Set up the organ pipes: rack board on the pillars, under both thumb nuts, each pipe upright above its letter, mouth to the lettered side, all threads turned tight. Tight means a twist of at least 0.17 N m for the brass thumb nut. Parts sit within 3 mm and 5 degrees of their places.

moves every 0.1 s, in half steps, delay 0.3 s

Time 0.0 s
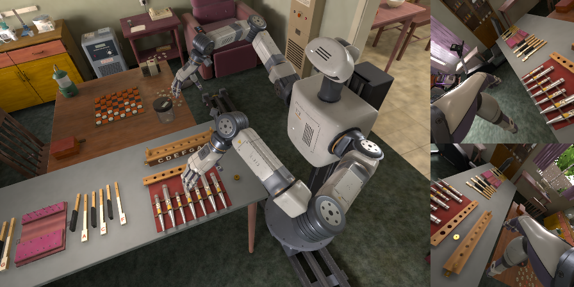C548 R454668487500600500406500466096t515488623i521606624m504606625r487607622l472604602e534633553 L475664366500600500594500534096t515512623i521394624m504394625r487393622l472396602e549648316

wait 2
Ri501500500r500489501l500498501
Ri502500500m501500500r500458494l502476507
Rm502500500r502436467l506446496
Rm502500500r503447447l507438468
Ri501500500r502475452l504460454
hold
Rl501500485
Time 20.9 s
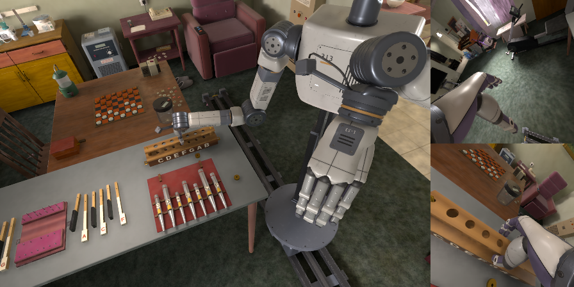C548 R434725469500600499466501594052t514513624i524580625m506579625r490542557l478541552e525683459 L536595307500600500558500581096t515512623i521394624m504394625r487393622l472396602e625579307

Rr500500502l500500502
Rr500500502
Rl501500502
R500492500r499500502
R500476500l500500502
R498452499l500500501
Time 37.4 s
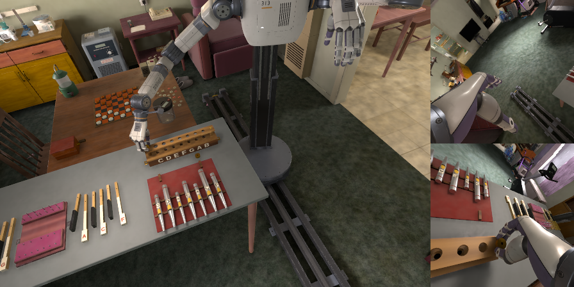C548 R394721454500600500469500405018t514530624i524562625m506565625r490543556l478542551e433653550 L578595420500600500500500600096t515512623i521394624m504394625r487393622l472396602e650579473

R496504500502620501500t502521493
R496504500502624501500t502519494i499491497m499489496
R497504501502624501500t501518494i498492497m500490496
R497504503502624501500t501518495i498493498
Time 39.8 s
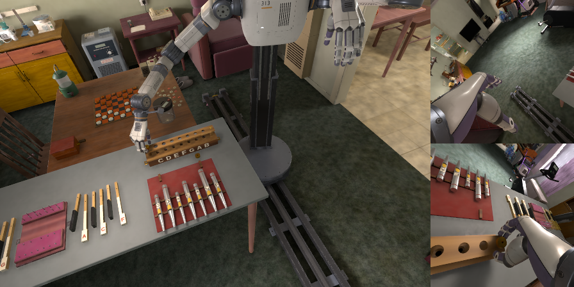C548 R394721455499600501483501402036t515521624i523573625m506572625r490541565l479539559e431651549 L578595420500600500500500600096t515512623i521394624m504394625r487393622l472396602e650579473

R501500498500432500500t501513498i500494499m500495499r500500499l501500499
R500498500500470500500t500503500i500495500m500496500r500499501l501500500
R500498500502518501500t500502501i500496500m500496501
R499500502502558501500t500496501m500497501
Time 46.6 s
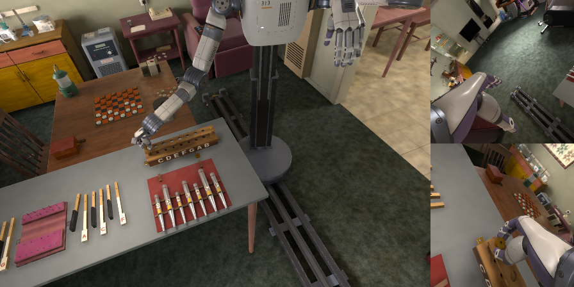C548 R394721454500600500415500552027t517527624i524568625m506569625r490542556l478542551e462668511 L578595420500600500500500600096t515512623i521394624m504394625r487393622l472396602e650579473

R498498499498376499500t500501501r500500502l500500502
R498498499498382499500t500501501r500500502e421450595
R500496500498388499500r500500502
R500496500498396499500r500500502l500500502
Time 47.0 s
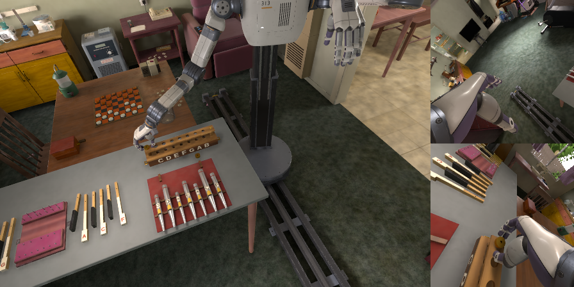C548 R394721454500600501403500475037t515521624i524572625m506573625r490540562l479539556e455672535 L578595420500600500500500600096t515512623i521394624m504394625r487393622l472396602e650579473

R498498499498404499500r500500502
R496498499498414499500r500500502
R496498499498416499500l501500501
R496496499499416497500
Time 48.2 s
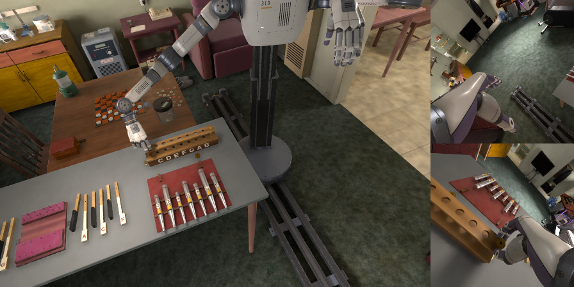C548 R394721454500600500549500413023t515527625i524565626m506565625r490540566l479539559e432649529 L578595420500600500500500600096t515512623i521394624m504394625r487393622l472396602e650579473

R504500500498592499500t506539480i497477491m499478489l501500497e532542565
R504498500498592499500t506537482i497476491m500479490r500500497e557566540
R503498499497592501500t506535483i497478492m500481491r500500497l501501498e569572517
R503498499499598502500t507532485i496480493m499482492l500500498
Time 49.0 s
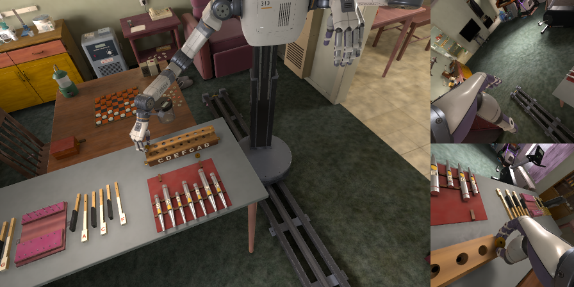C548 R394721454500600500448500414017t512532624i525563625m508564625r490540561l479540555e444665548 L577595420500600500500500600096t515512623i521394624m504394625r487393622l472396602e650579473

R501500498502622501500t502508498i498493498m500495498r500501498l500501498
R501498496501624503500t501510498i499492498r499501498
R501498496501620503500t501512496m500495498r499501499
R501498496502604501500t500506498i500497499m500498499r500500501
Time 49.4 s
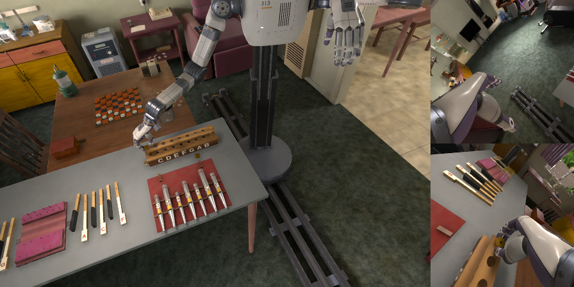C548 R394721454501600499406501466019t516530624i524565626m506563625r490540558l479540553e459674533 L578595420500600500500500600096t515512623i521394624m504394625r487393622l472396602e650579473

R501498496502578501500t501500500i500501500m500501500l500500501
R501498498502528501500t501497500i500503500m500503500
R500498500502478501500t501495500i500505500m500504500
R499498502500430500500t501492500i499507500m500508500r500500502l501499502e502542576
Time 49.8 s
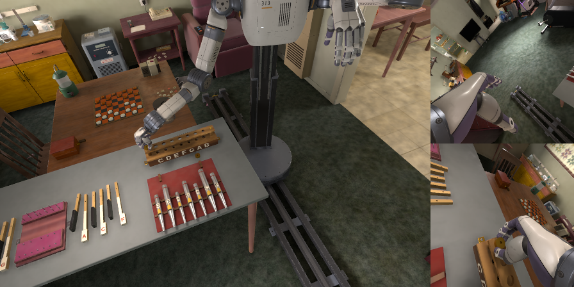C548 R394721454500600499415500553020t516529624i524565626m506563625r490541557l478541551e465669508 L578595420500600500500500600096t515512623i521394624m504394625r487393622l472396602e650579473

R499500502500400500500t499494500i499505500r500498503l501498503
R501500503500384500500r500499506l501498503
R499500502500380500500m500501500l500499505e464522626
R499498502500378500500l500500503
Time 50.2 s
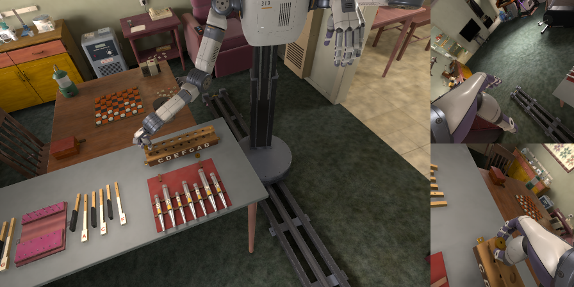C548 R394721453500600500416500554027t516526624i524569626m506567625r490541558l478541552e465669510 L578595420500600500500500600096t515512623i521394624m504394625r487393622l472396602e650579473

R499500502500378500500r500500502l500500503
R497498501498386499500r500500502
R497498501498392499500
R497498501498398499500
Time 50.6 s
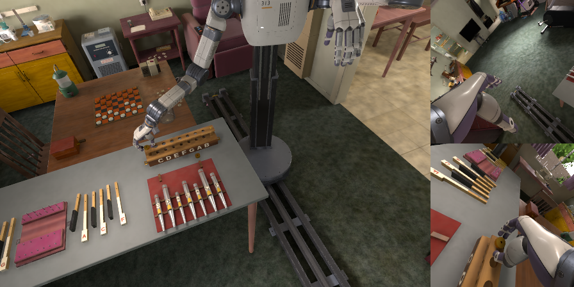C548 R394721454500600501405500469037t515521624i523573626m506573625r490540564l479539558e459674534 L578595420500600500500500600096t515512623i521394624m504394625r487393622l472396602e650579473

R497500501498404499500
R496498500499410497500
R494498498499410497500
R494498498498408499500
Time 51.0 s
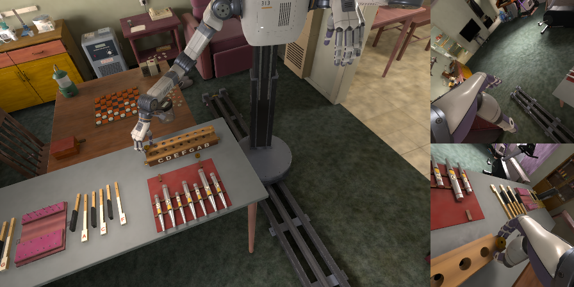C548 R395721454499600501452501412037t515521624i523573626m506573625r490540566l479539559e444664548 L578595420500600500500500600096t515512623i521394624m504394625r487393622l472396602e650579473

R496498499498410499500t500506500i500494500m500493500
R498498499500420500500t500510500m500490500
R498496499500436500500i500494500m500495500
R500498500500462500500t500503501i500494500m501500500
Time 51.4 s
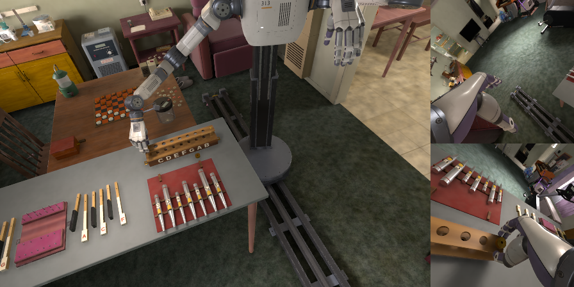C548 R394722454500600501505501400037t515521624i523573626m506573625r490540566l479539559e435655541 L578595420500600500500500600096t515512623i521394624m504394625r487393622l472396602e650579473

Rt500499500i500499499m500499499
Rt501516495i499491497m500490496r500501499l500501499
Rt503530488i498486495m499484494r500500497l501500497
Rt502526490
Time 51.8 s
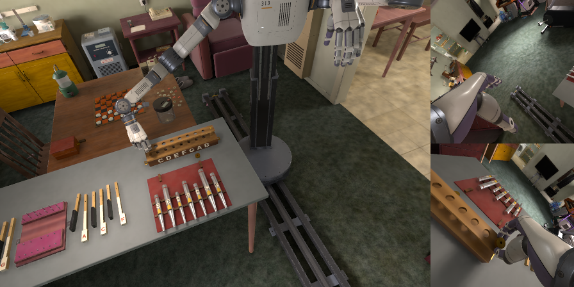C548 R394721454500600500554500416023t515528625i523566626m506567626r490540566l479539559e433650526 L578595420500600500500500600096t515512623i521394624m504394625r487393622l472396602e650579473

R500500500500516500500t503528488i498486495m499484493r500500497l501501497
R500500500500538500500r500500497l501500497
R499500502500564500500t502526490m500485494
R502500501500586500500t501525490i499487496m500486494r499500497l500500498e515536592
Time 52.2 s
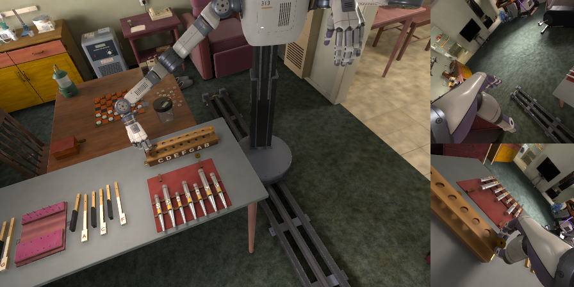C548 R394721454499600500555500416018t516531624i523564625m506565625r491540564l479539557e433649526 L578595420500600500500500600096t515512623i521394624m504394625r487393622l472396602e650579473

R503500499498598499500r499500497l500500498e542556577
R502500501497602501500t501526489m499485493e569574547
R500500500499602502500t502527488i498487495m499484493r500501498l500501498e581574519
R500500500500602500500t502527489
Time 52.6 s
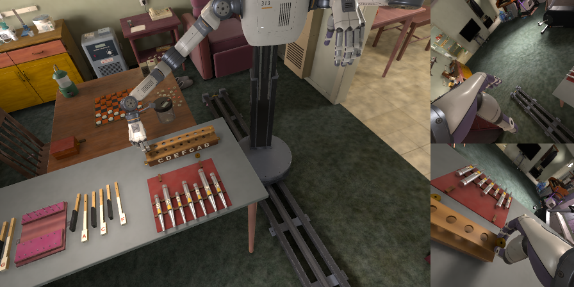C548 R394721454500600501519501402018t517531624i523564625m506565625r491540560l480539554e434655539 L578595420500600500500500600096t515512623i521394624m504394625r487393622l472396602e650579473

R500500500500606500500t501525490m499485494
R500500500500614500500i498487496r500501499l500501499
R500500500502618501500
R500500500502620501500
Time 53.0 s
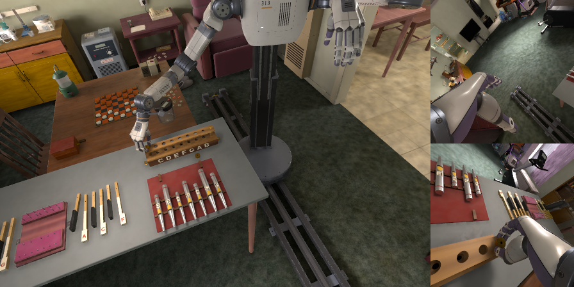C548 R394721454500600500452500412018t516531623i524563625m506565625r490541558l479540552e448668545 L578595420500600500500500600096t515512623i521394624m504394625r487393622l472396602e650579473

R500500500502622501500t501524491r500501499l500501500
R500500500502622501500
R499500502502622501500t500522492i498489496m500487495
R499500502502606501500t500511497i499495499m500494498
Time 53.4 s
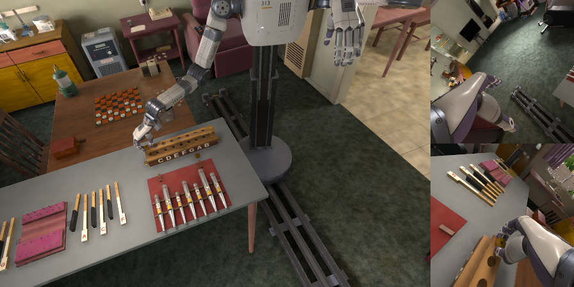C548 R394721454501600499404500472018t516531624i524563625m506565625r490541557l478541551e464676530 L578595420500600500500500600096t515512623i521394624m504394625r487393622l472396602e650579473

R502500501502584501500t500501500i500501500m500501500r500499500l500499500
R502500501502538501500t500498500i500503500m500503500
R501500503502486501500t500496500i500504500m500504500
R501500503501438498500t500492500i500507500m500507500r500499502l501499502
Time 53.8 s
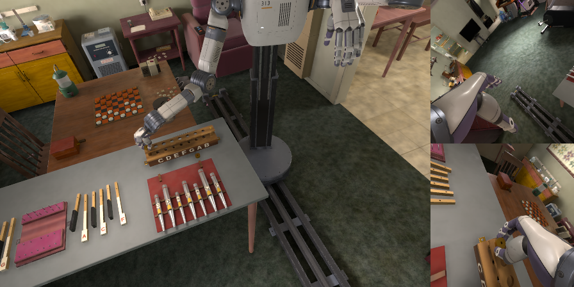C548 R394721453500600499413500550019t516530624i524563625m506565625r490542556l478542551e469669506 L578595420500600500500500600096t515512623i521394624m504394625r487393622l472396602e650579473

R500500504501404498500t499491500i500507500m500505500r500501504l501499503
R499498504500386500500t499495500i500504500r500499505e495552621
R499500504499378502500l500499506
R497500501500376500500r500498504
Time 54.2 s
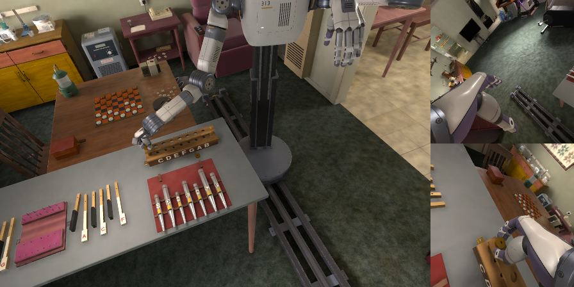C548 R394721453500600500414500551028t516526624i524568625m506569625r490541557l478541551e469669506 L578595420500600500500500600096t515512623i521394624m504394625r487393622l472396602e650579473

R498500499498376499500
R498498499498380499500
R497498501498386499500r500500502l501500501
R497496501498390499500
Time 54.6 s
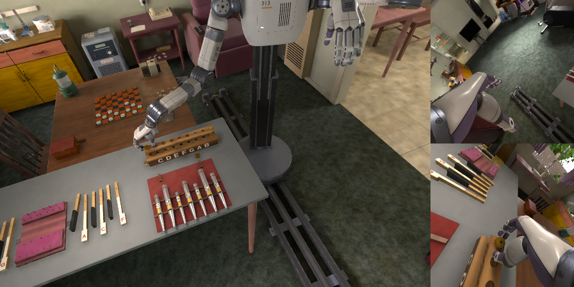C548 R394722454500600501404500473036t515521624i524572625m506572625r491540562l478539557e466676529 L578595420500600500500500600096t515512623i521394624m504394625r487393622l472396602e650579473

R497498501498396499500
R496498499499398497500r499501501l500500501
R496498499499400497500
R494496498499398497500m501499500
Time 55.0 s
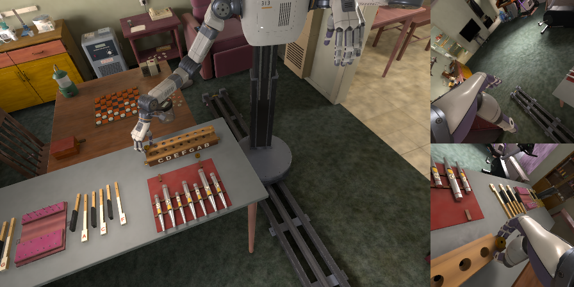C548 R394722454499600501452501412036t515521624i524572625m506572625r491539565l479539559e449669544 L578595420500600500500500600096t515512623i521394624m504394625r487393622l472396602e650579473

R496498499498408499500t500510500i500490500m501490500
R496496499498424499500t500511498i499495499m500495499r500500499l500500499
R500498500498464499500t500504500i500496500m500496500r501500500l501500500
R499498502500512500500l501500500
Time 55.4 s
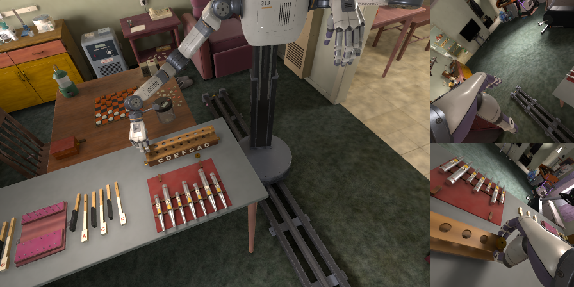C548 R394722454499600501510501401036t515521624i524572625m506572625r490540566l479539560e437658538 L578595420500600500500500600096t515512623i521394624m504394625r487393622l472396602e650579473

R502500501500560500500t501514496i499491498m500492497r500501499l500500499
R504500501500590500500t503530489i498484495m499485494r500500497l500500497e549568576
R504498501498608499500t502525491i498487496m499487495e583588555
R502498501498614499500t504528489i498486495m499486494r500500497l501500497e595586532
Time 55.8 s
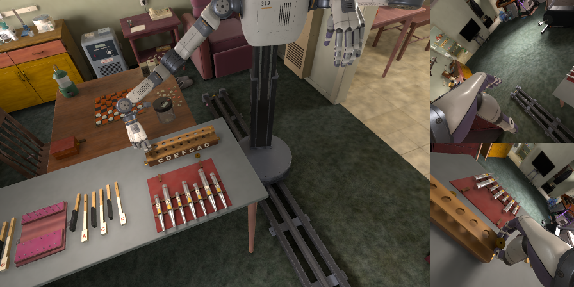C548 R394721454499600500545500411025t515527624i524567625m506567625r491540566l479539560e435653530 L577595420500600500500500600096t515512623i521394624m504394625r487393622l472396602e650579473

R502498501499616502500t506533485i497483494m499483493r500500497l501501498
R500498500501616503500t506536482i497480492m499481491l501501498e593558477
R500498500499620502500t507537481i497479492m500481491r500500497l500500498
R500498500500622500500t506536482l500500498
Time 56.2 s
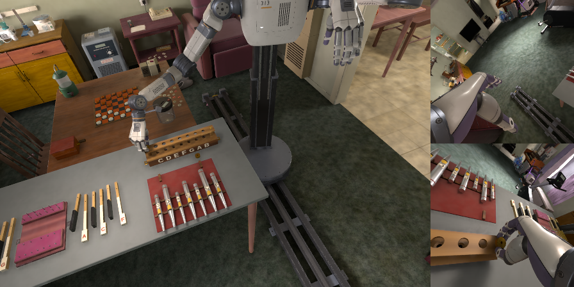C548 R394722454501600500479500402019t514531623i524565625m506565624r491540563l479539557e448668541 L577595421500600500500500600096t515512623i521394624m504394625r487393622l472396602e650579473

R501498498502622501500t505535483i497480492m501483492r500501497l500500498
R501498498502624501500t504532485i497481493m499484493l500501498
R501498498502622501500t503530487i497483494m499486494
R501498498502624501500t503527489i498484495m499487495r499501499l500501498
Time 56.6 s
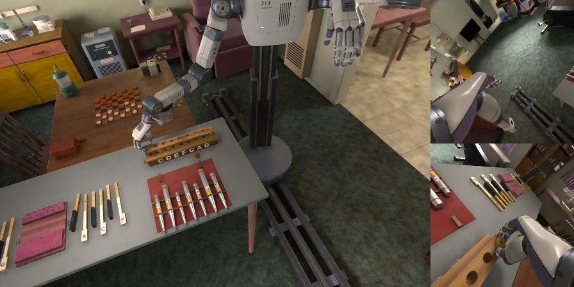C548 R394722454501600499415500447018t516532623i524565625m506564624r491540559l479540554e466677532 L578595420500600500500500600096t515512623i521394624m504394625r487393622l472396602e650579473

R501498498504614501500t501517494i498490497m500492497l500500499
R499498497504592501500t500503499i500498499m500498499r500500501l500500501
R500498500502556501500t500498500i500502500m500501500r501499501
R500498500500502500500t500497500i500504500m500503500
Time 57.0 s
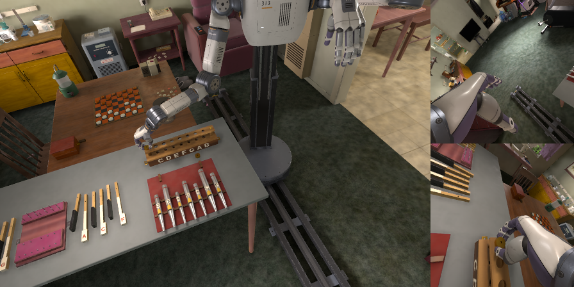C548 R394722454500600499404501528018t516531623i524565625m506564624r491541557l479541552e475673509 L578595420500600500500500600096t515512623i521394624m504394625r487393622l472396602e650579473

R500498500500452500500t500493500i500508500m500507500r500500501l500499501
R501500503500412500500t500492500m500509500r499500503l500499504e520560584
R501500503500390500500i500503500m500507500
R501500503500380500500t500497501m500502501
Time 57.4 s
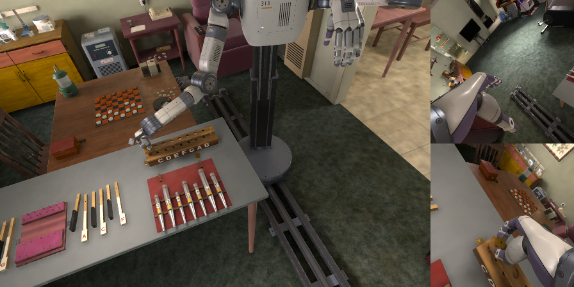C548 R394722454499600500422500563023t515528624i524567625m507566625r491541558l478541553e472665498 L577595420500600500500500600096t515512623i521394624m504394625r487393622l472396602e650579473

R499500502500378500500t500500501r500500502l500500502
R499500502500378500500r500500502e443514615
R497498501500380500500r500500502l500500502
R497498501498380499500r500500502
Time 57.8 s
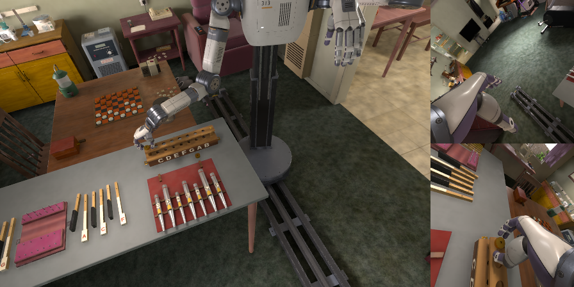C548 R394721454500600500400500500038t515520624i524572625m507574625r490541561l478540556e475676516 L578595420500600500500500600096t515512623i521394624m504394625r487393622l472396602e650579473

R497498501498384499500r500500502l501500501
R497500501498388499500r500500502l501500501
R498500499499388497500r500500502e416440499
R496498499499386497500l500499501
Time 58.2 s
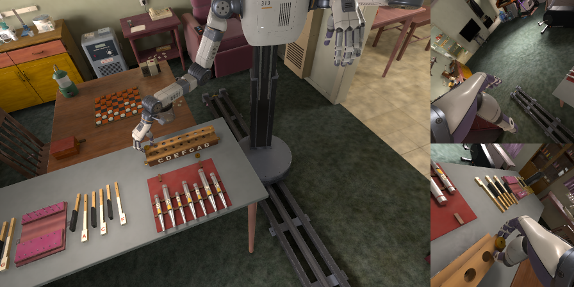C548 R394722454499600501433501426036t515521625i524572625m507573626r490540563l478540558e461675537 L578595420500600500500500600096t515512623i521394624m504394625r487393622l472396602e650579473

R499498497499388497500t500505500i499496501m500495500
R496498499499404497500i499490501m500494500
R498498499499426497500t500505500i500495500
R499498502498458499500t500505500i500499500m500494500
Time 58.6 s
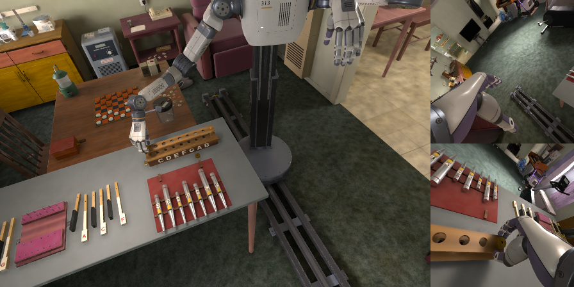C548 R394722454499600501504501400036t515521625i524572625m507572626r490540566l479540559e444664538 L578595421500600500500500600096t515512623i521394624m504394625r487393622l472396602e650579473

R499498502500482500500t500504500i500502499
Rt499504500i500502500
Rt501514496i499490498m499492497r500500499l501500499
Rt503529488i498482495m499484492r500500497l501500497
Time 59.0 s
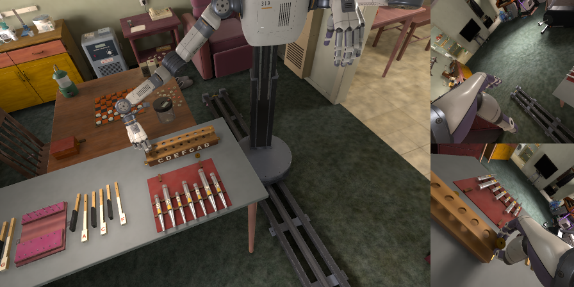C548 R394721454500600500553500415024t516527625i524566626m507566626r490540566l478539560e436653524 L578595420500600500500500600096t515512623i521394624m504394625r487393622l472396602e650579473

R500500500500512500500t504536482i497479492m499479489
R500500500500532500500t503529487i498485494m499483491r500500497
R502500501500560500500t501521492i498490496m499487494r500500497l501501497
R502500501500588500500t501519493i499491497m499489495e544564583
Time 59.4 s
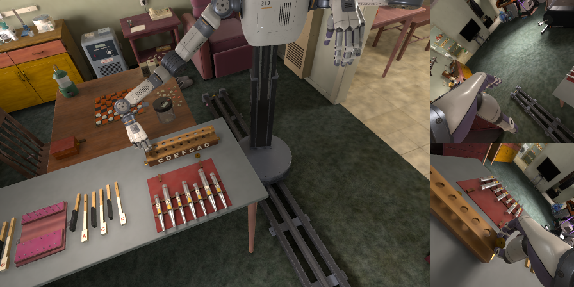C548 R394721454500600500555500416019t516531624i524564625m506565626r490540565l479539559e436652523 L578595420500600500500500600096t515512623i521394624m504394625r487393622l472396602e650579473

R502500501499606502500i499492498m500490496r500500497e569576569
R502500501497614501500t501521492i499490497m500488495r500500497l500500498
R502500501499616502500t502525490i498488496m500486494l500500498e589564514
R500500500500620500500t502528488i497485495m499483492r500501497l500500498
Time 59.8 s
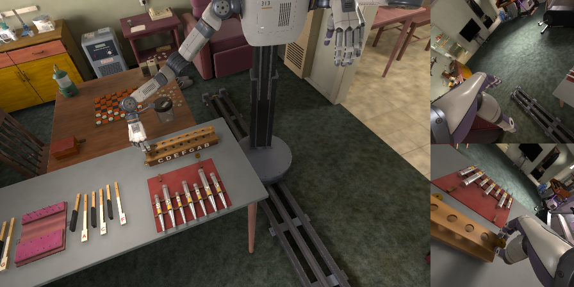C548 R394722454500600501521501402018t516531624i524563624m506564625r490540561l479540555e441661535 L578595420500600500500500600096t515512623i521394624m504394625r487393622l472396602e650579473

R500500500500622500500t502529488l500501498
R500500500500622500500
R500500500502622501500r499501499
R500500500502622501500t501528488m500484493l500501499
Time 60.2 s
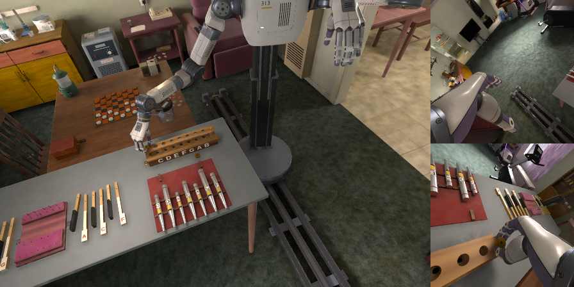C548 R394722454500600500445500416018t516531623i524564625m506565625r490540558l479540553e458674539 L578595420500600500500500600096t515512623i521394624m504394625r487393622l472396602e650579473

R500500500502620501500t501527489i498486495r499501499
R500500500502620501500t501525490i498487496m500486494r500501499
R499498502504614501500t500517494i499491497m500490496
R499498502504594501500t500504499i500498499m500498499r500500501
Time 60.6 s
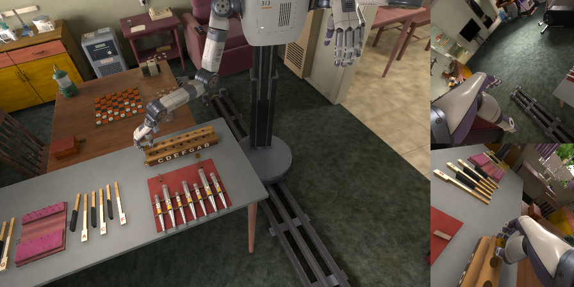C548 R394722454501600499401500485018t516531624i523564625m505564625r490542557l479541551e474677520 L578595420500600500500500600096t515512623i521394624m504394625r487393622l472396602e650579473

R501498503502560501500t500499500i500501500m500501500r500499501
R501498503500508500500t500497500i500504500m500504500
R501500503500458500500t500493500i499507500m500506500l500499501
R501500503500414500500t499492500i500508500m500507500r500500502
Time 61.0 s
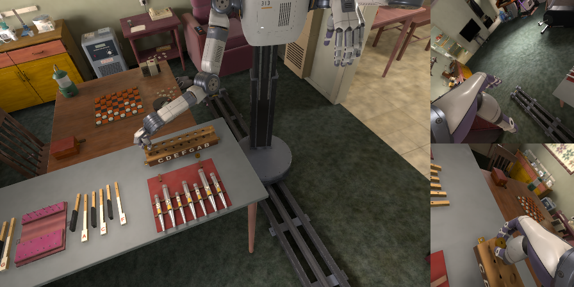C548 R394722453499600500418500557019t516530624i524564625m505565625r490542556l478542551e474666499 L577595420500600500500500600096t515512623i521394624m504394625r487393622l472396602e650579473

R501498503500390500500t499493500i500505500m501504500r500499506l501498505
R499500502500380500500t499497500r500499505l501499504e498554613
R497500501500378500500
R497500501500378500500r500500502l500500502
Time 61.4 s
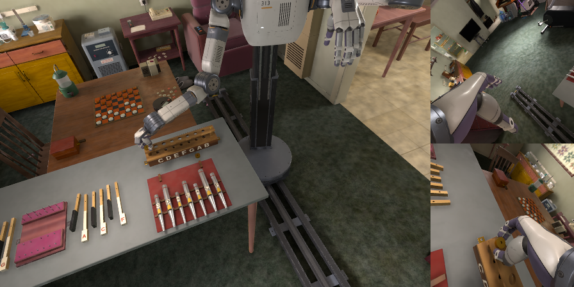C548 R394722454500600500409500541032t516524624i523571625m505571625r490541557l478541552e476670503 L578595420500600500500500600096t515512623i521394624m504394625r487393622l472396602e650579473

R497498501497378501500r500500502
R497498501498378499500r500500502l500500502
R498498499498378499500r500500502l500500502
R498498499498378499500r500500502
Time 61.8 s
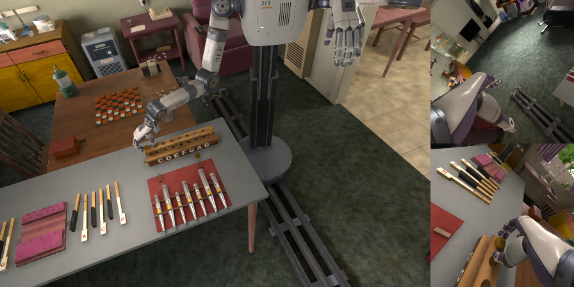C548 R394722454500600501408501462037t515521624i524573625m506572625r490540562l479540556e472678525 L578595420500600500500500600096t515512623i521394624m504394625r487393622l472396602e650579473

R497498501498382499500r500500502l500500502e406438503
R497498501499384497500
R499498497499388497500t500505500i500496500m500495500l501500501
R497498497499404497500t500503500i500499500m500499500
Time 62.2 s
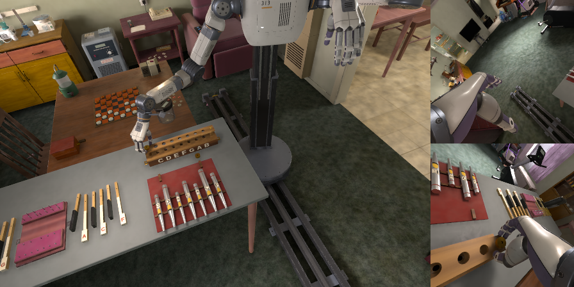C548 R394722454499600501466501406037t515521624i524573625m506573625r490540565l478539558e453671540 L578595421500600500500500600096t515512623i521394624m504394625r487393622l472396602e650579473

R496498499499434497500t501517497i499493499m500492498r500500498l501500499
R497498501499484497500t502521495i499490498m500491497r500500497l500500497
R499498502500532500500t501518495m500491497
R504498501500574500500t501517495i499492499m500492498r500500497
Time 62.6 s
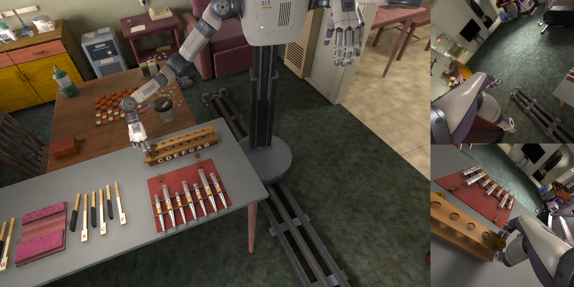C548 R394722454499600501539501408031t515524624i524571625m506569625r490540566l479539559e439658529 L578595420500600500500500600096t515512623i521394624m504394625r487393622l472396602e650579473

R504498501499600502500t501517494i499491498m499491497r500500497l500501498e553568584
R504498501497612501500t502519494i499490498m499490497
R503500499497614501500t503520493i499488497m499488496r500501498l500501498e573562538
R501500498500616500500t503521493i498487497
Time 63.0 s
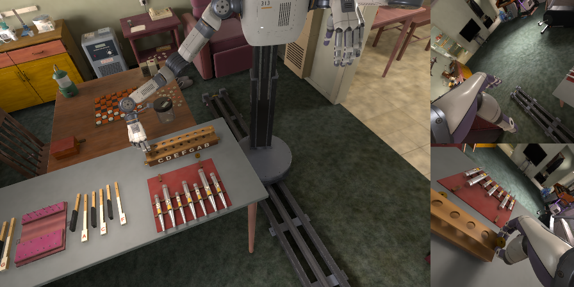C548 R393722454500600501528501404020t515531623i523567624m506566624r490540563l479539557e440660532 L577595420500600500500500600096t515512623i521394624m504394625r487393622l472396602e650579473

R501500498500618500500t504523491i498486496m500487495r500501498e597556462
R501500498499620502500t504525490i498486496m500487495l500500499
R501500498501624503500t503527489i498485495m500487495
R501500498502622501500
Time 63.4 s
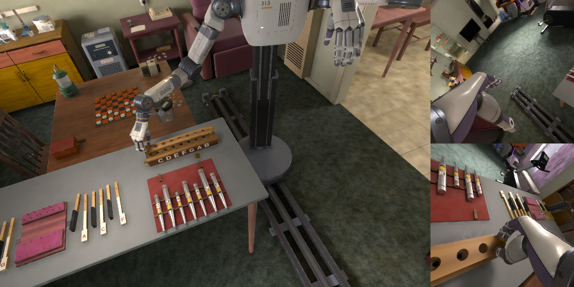C548 R394722454500600500453500412019t515532623i524566625m505565624r490541560l478541555e454672541 L578595420500600500500500600096t515512623i521394624m504394625r487393622l472396602e650579473

R501500498502622501500t502529488i498484495m500486495r500501499
R501500498502622501500
R499500497502622501500t502528489m500487495l500500499
R499500497502606501500t501513496i499493498m500494498
